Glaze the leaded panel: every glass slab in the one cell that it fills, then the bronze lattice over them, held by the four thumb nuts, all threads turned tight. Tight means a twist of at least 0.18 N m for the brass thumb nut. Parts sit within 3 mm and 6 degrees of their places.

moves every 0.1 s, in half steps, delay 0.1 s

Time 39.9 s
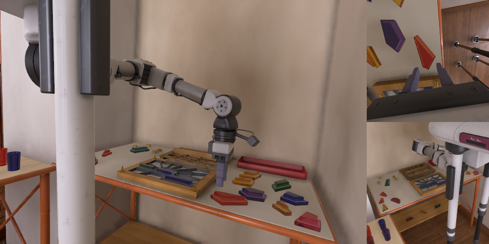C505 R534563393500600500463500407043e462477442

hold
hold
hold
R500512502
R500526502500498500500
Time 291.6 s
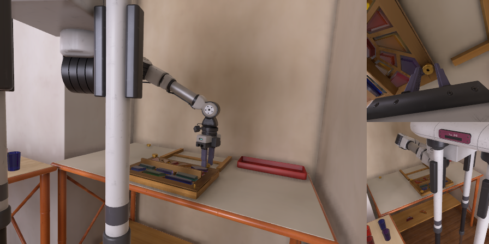C505 R530567451500600499568501573028e451467473

hold
hold
R498500500500526500500
R498500500500570500500
R498500500500604500500
R500500500500616500500
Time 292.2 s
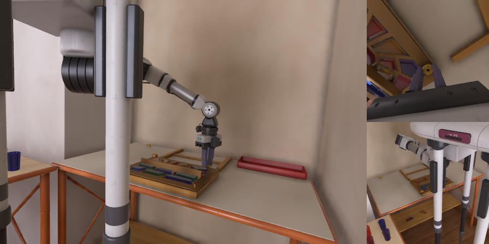C505 R530567451500600499583500556023e451468473

R500500500500616500500
R500500500500616500500
R500498500500616500500
R500498500500616500500
R500498500500616500500
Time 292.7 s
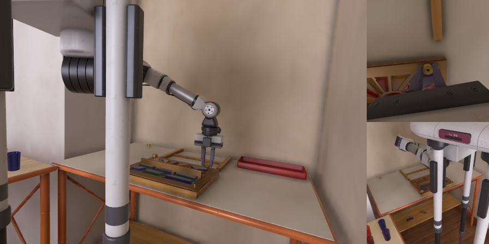C505 R530567451500600499590500456023e450471474

R500498500500616500500
R500498500500616500500
R500498500500616500500
R500498500500616500500
R500498500500616500500
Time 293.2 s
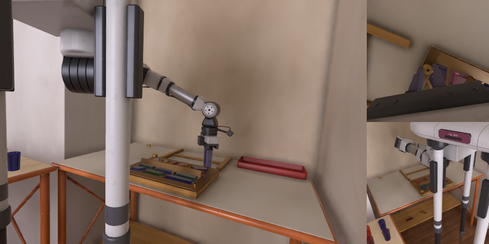C505 R530567451500600500506500400023e449473474

R500498500500618500500
R500498500500618500500
R500498500500616500500
R500498500500616500500
R498498500500616500500
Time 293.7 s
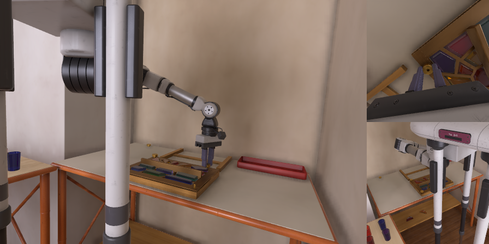C505 R530567451500600500416500446023e449474474

R499498498500616500500
R499498498500616500500
R499498498500616502500
R498498500500616502500
R498498500500616500500
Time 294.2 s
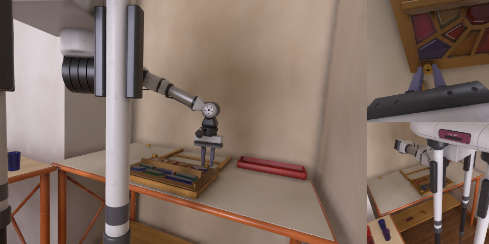C505 R530567451500600500411500546023e448475475

R498498500500616500500
R499498498500618500500
R498498500500592500500
R498498500500546502500
hold
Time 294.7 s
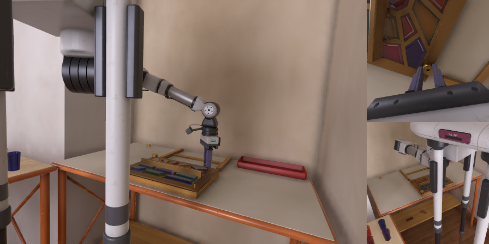C505 R530567451500600499491501600023e448476475

hold
R498498500500500500511
hold
hold
hold
hold
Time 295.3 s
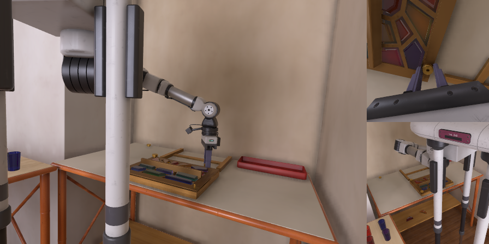C505 R530567451500600499496501600034e448476475

hold
R500500500500492500500
R500500500500454500500
R500500500500410500500
R500500500500388500500
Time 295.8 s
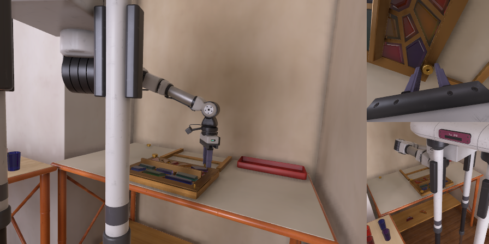C505 R530567451500600499474501597034e448476475

R500500500500384500500
R500500498500384500500
R502500499500384500500
R502500500500384500500
R500500502500384500500
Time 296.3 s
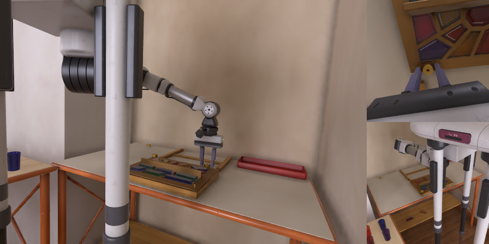C505 R530567451500600500403500525034e448475475

R498500500500384500500
R500500500500384500500
R500500500500384500500
R500500500500384500500
R500500500500384500500e505488497
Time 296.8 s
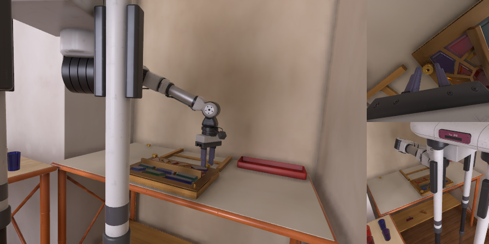C505 R530567451500600500430499428034e449474474

R500500500500384500500
R500500500500384500500
R500500500500384500500
R500500500500384500500
R500500500500384500500
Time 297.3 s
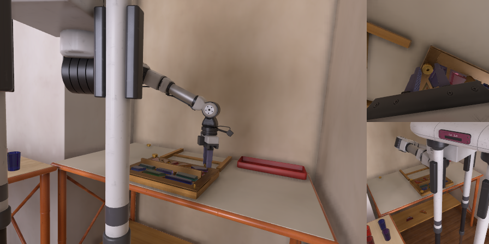C505 R530567451500600499528499404034e450472474

R500500500500384500500
R500500500502384500500
R500500500502384500500
R500500498500384500500
R500500500500384500500
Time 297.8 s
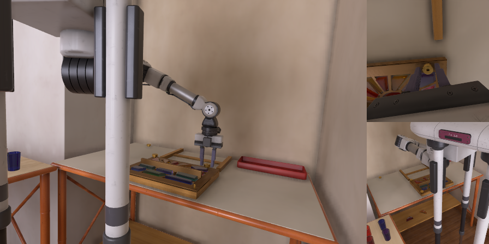C505 R530567451500600500597500477034e451470473

R500498500500384500500
R500498500500382500500
R500500500500390500466
R500502500500430500500
hold
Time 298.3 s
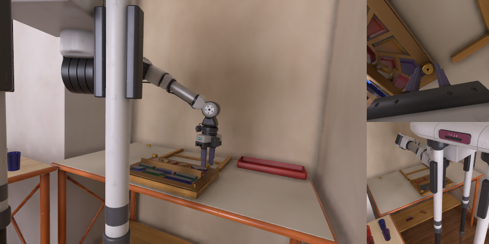C505 R530567451500600499571501570034e451467473

hold
hold
hold
R498498500500508500500
R498498500500546500500
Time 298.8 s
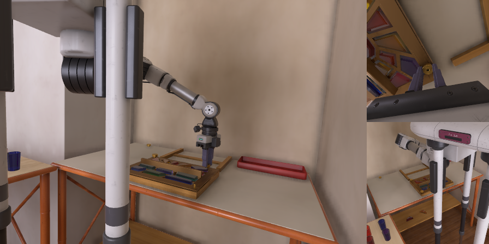C505 R530567451500600499568501573023e452467473

R498498500500590500500
R498498500500612500500
R500498500500616500500
R500498500500616500500
R500498500500618500500
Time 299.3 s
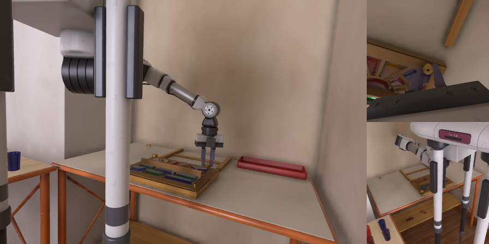C505 R530567451500600499600500497023e451469473

R500498500500618500500
R500498500500616500500
R500498500500616500500
R500498500500616500500
R500498500500616500500
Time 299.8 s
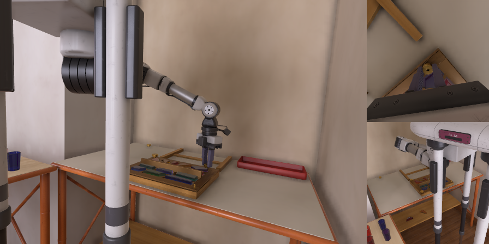C505 R530567451500600500546500411023e450472474

R500498500500616500500
R500498500500616500500
R500498500500616500500
R500498500500616500500
R500498498500616500500
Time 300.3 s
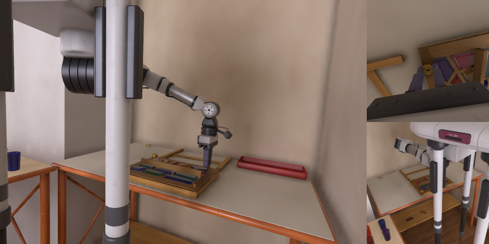C505 R530567451500600500446500416023e449474474

R500498498500616500500
R500498498500618500500
R499498498500618500500
R499498498500616500500
R499498498500616500500
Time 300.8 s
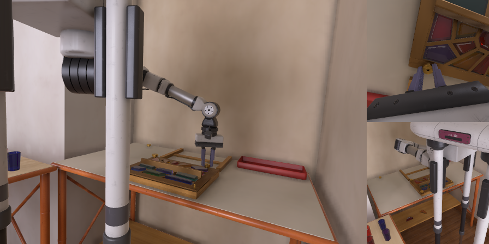C505 R530567451500600500400500506023e448475475

R499498498500616500500
R499498498500616500500
R499498498500616500500
R499498498500618500500
R498498500500610500500
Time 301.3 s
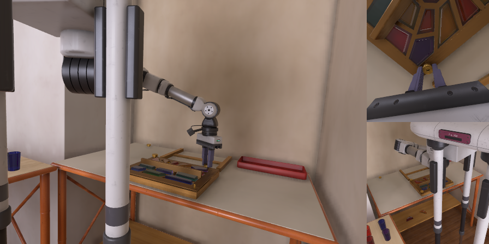C505 R530567451500600500456500590023e448476475

R498498500500570500500
hold
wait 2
R498498500500500500511
hold
hold
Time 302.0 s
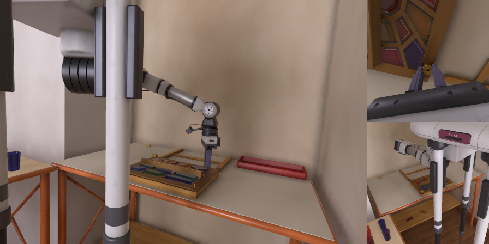C505 R530567451500600499496501600023e448477475

hold
hold
hold
R500500500500476500500
R500500500500434500500
